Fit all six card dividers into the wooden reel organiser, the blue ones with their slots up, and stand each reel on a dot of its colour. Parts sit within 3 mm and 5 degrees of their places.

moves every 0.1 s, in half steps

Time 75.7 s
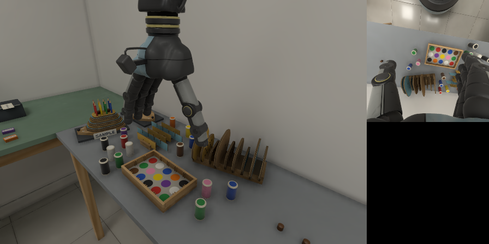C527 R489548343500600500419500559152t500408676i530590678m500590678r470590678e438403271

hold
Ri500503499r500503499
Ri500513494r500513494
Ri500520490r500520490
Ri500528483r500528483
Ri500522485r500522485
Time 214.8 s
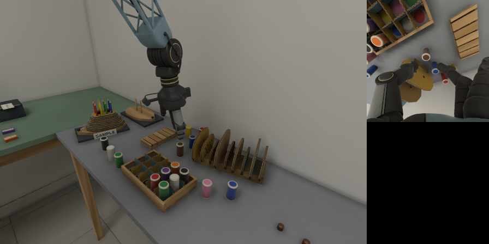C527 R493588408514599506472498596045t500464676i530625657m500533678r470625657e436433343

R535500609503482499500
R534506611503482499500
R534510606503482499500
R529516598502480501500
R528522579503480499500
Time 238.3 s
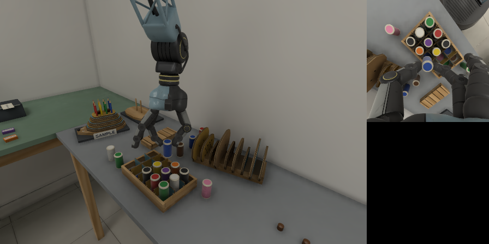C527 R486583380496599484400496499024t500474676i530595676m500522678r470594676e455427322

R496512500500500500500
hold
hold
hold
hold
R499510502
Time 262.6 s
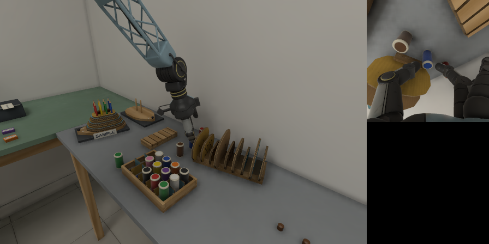C527 R508602422529595505497495600036t500469676i530624657m500529678r470625657e429454361

R499510497t500505500m500495500
R500504500t500505500m500495500
Rt500505500m500495500
Rt500501499m500498499
Rt500503499i500498502m500494498r500499501
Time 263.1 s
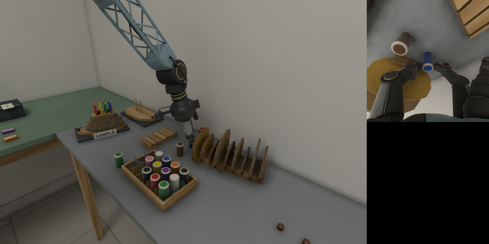C527 R508604421529595505497495600026t500474676i530624657m500524679r470625657e430455361

Rt500506498i500493506m500489496r500495505
Rt500508497m500488496r500491508
Ri500492506r500491507
R500498500i500492506r500492506
R498486499i500492506r500492506
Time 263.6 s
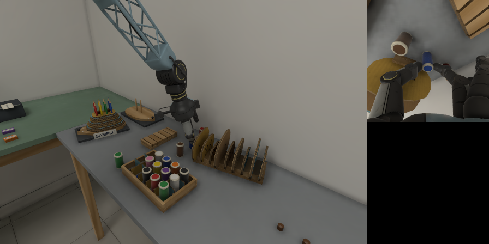C527 R508604421529595505497495600024t500475675i530615665m500522678r470614665e430455361

R499472497i500492505r500492505
R497452496i500492505r500492505
R495436493i500492505
R484420483500502500500i500492505r500494503
R470412470
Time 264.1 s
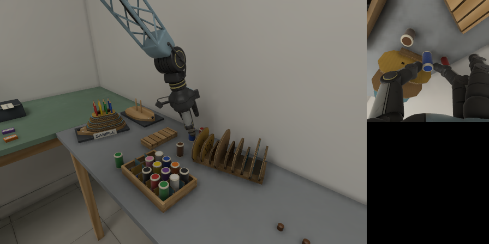C527 R507592420529595506497495600024t500475675i530603673m500522678r470604672e427446356

R454420450r500494503
R439434434499502502500i500499500r500494503e445420453
R429456422
R422472419
R420488415497502501500i500497501r500497501
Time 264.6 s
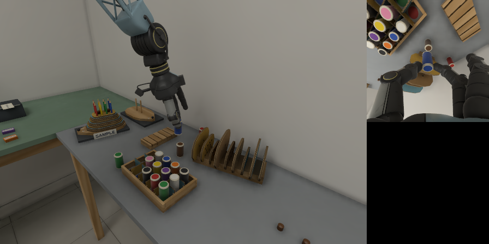C527 R493577406529595506498494600024t500475675i530599674m500522678r470597676e414426344

R420496413
R420504413t500507498i500496501
R422508414500502500500
R426512420
R433516428497502501500
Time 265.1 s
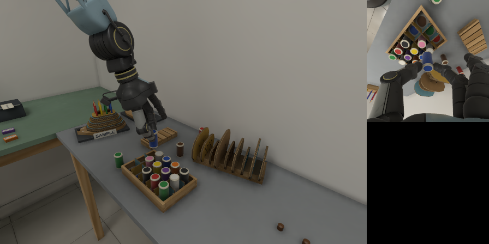C527 R473577384530595506499494600024t500475675i530595676m500522678r470594676e402415335

R447524445497502501500
R462530459
R479530476
R489524490
R497514496
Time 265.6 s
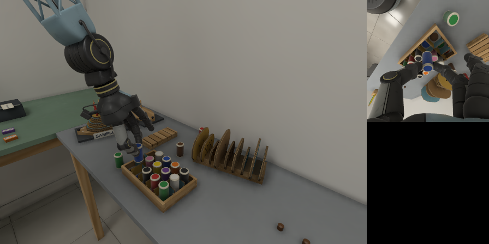C527 R463584373529595505500495600024t500475675i530595676m500522678r470594676e398416336

hold
hold
hold
hold
R502512501
R503524499
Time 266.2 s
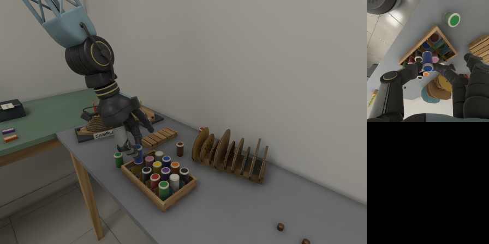C527 R463584372529595505500495600024t500475675i530595676m500522678r470594676e398417337

R501538498
R500542500501500498500
R499546497
R500544500
R501540498
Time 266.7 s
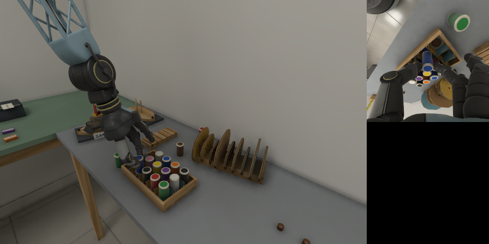C527 R463596372530595505500495600024t500475675i530595676m500522678r470594676e401424344

R500532500
R500522500
R500514500
hold
hold
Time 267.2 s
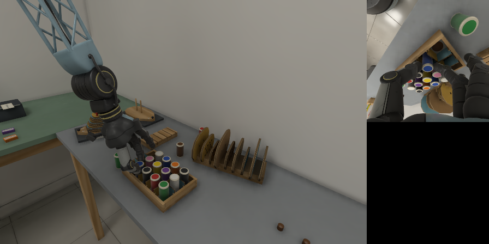C527 R463601372530595505500495600024t500475675i530595676m500522678r470594676e402428348

hold
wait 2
Rt500504499m500494498
Rt500499500m500499500
Rm500501500
Rt500499500
